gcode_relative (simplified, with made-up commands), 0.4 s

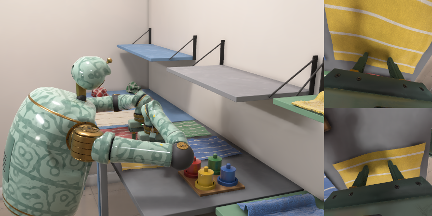R 453 -83 801, -1 1 -100, -99 12 1, 55. L 473 96 799, 0 -1 -100, -99 11 0, 55. Base. Camera -68 -1406 1408, 38 89 -26, 92 -39 1

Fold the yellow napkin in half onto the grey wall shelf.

T1 G91 G1 X-0.2 Y0.1 Z-3.0
T2 G91 G1 X0.0 Y0.0 Z-2.2
